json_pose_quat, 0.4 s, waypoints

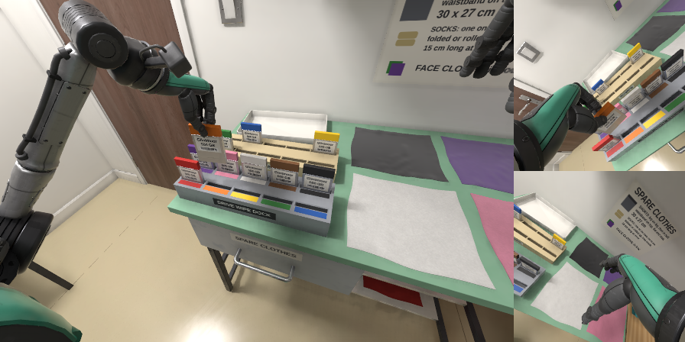R 511 -145 1130, 0 0 -100, 100 0 0, 96, tips 15 -12 123, 21 106 124, 4 106 125, -13 107 122, -28 104 102. L 497 275 1023, 9 1 -100, -98 17 -9, 3, tips 15 -38 125, 17 -57 126, 4 -54 125, -12 -50 121, -27 -52 109. Base. Head 20 30. Camera 175 31 1231, 69 30 -66, 33 -94 -7
{"right": {"position": [0.511, -0.145, 1.130], "rotation": [0.001, -0.707, -0.707, 0.000], "gripper": 0.096, "thumb": [0.015, -0.012, 0.123], "index": [0.021, 0.106, 0.124], "middle": [0.004, 0.106, 0.125], "ring": [-0.013, 0.107, 0.122], "little": [-0.028, 0.104, 0.102]}, "left": {"position": [0.497, 0.275, 1.023], "rotation": [0.038, -0.644, 0.764, -0.028], "gripper": 0.003, "thumb": [0.015, -0.038, 0.125], "index": [0.017, -0.057, 0.126], "middle": [0.004, -0.054, 0.125], "ring": [-0.012, -0.050, 0.121], "little": [-0.027, -0.052, 0.109]}, "base": [0.000, 0.000, 0.000], "head": [0.349, 0.523]}

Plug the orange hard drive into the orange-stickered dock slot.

{"right": {"position": [0.511, -0.145, 1.129], "rotation": [0.000, -0.707, -0.707, 0.000]}, "left": {"position": [0.494, 0.273, 0.962], "rotation": [0.032, -0.643, 0.765, -0.025], "gripper": 0.000, "thumb": [0.014, -0.068, 0.111], "index": [0.019, -0.035, 0.116], "middle": [0.004, -0.048, 0.122], "ring": [-0.012, -0.047, 0.120], "little": [-0.028, -0.053, 0.109]}}
